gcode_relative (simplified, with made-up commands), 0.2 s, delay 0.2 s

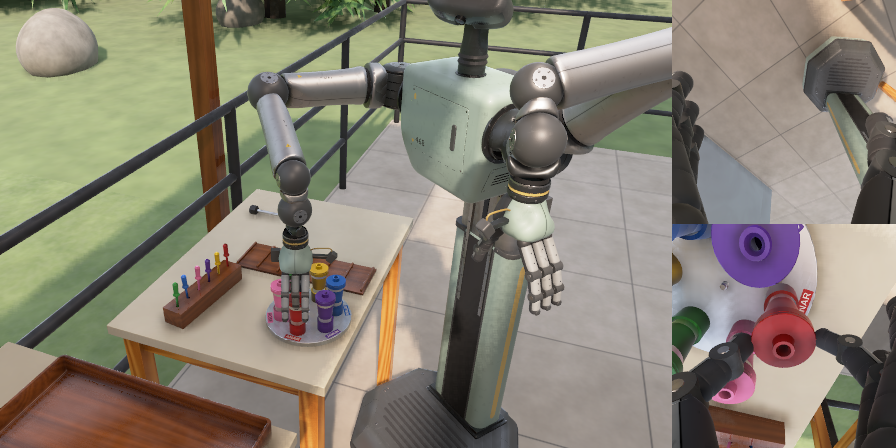R 478 -46 121, 2 3 -100, 50 87 3, 45, tips 0 -32 145, 23 81 144, 0 30 146, -23 79 145. L 336 449 437, 0 0 -100, 0 -100 0, 126, tips 0 76 145, 23 -74 147, 0 -74 147, -23 -74 147. Base. Camera 974 967 974, -44 -74 -50, -86 50 1

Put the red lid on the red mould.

T1 G91 G1 X0.0 Y0.0 Z0.0 A0.0 B0.0 C0.0 S30.0
T2 G91 G1 X-0.2 Y-0.4 Z0.2
